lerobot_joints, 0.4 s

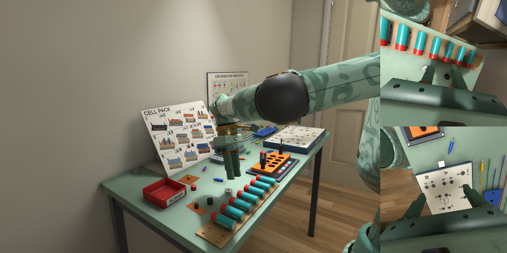R joints 89 65 -88 118 -129 105 116, 422 -302 154, 0 0 -100, 99 -12 0, 92. L joints 83 43 -90 90 125 -123 -91, 465 286 95, -25 20 -95, 4 98 20, 36. Torso joints 326. Base. Camera 223 840 388, 57 -79 -22, -82 -57 -5
{"right_j1.pos": 88.7, "right_j2.pos": 65.1, "right_j3.pos": -87.8, "right_j4.pos": 117.5, "right_j5.pos": -129.0, "right_j6.pos": 104.5, "right_j7.pos": 116.4, "right_grip.pos": 83, "left_j1.pos": 83.2, "left_j2.pos": 43.3, "left_j3.pos": -89.9, "left_j4.pos": 90.3, "left_j5.pos": 125.2, "left_j6.pos": -122.9, "left_j7.pos": -90.7, "left_grip.pos": 32, "t1.pos": 326.3, "forward.pos": 0.0, "left.pos": 0.0, "turn_left.pos": 0.0}

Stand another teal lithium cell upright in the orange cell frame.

{"right_j1.pos": 88.7, "right_j2.pos": 65.0, "right_j3.pos": -87.8, "right_j4.pos": 117.6, "right_j5.pos": -129.0, "right_j6.pos": 104.6, "right_j7.pos": 116.4, "right_grip.pos": 83, "left_j1.pos": 82.4, "left_j2.pos": 42.0, "left_j3.pos": -90.0, "left_j4.pos": 70.6, "left_j5.pos": 140.3, "left_j6.pos": -132.8, "left_j7.pos": -107.3, "left_grip.pos": 32, "t1.pos": 326.3, "forward.pos": 0.0, "left.pos": 0.0, "turn_left.pos": 0.0}
